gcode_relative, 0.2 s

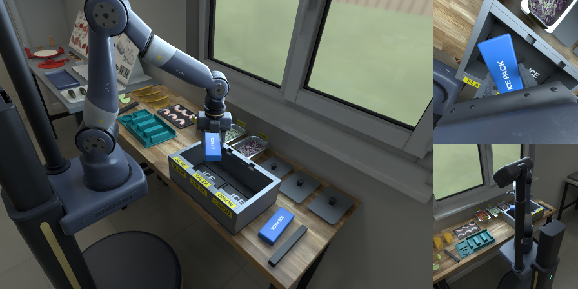R 369 -202 1022, -1 0 -100, 77 -64 -1, 54. Base. Camera -155 -737 1565, 58 57 -59, 73 -68 6

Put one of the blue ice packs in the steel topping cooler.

G91 G1 X-2.7 Y-42.3 Z-2.4 A0.3 B-0.1 C11.6 S44.4
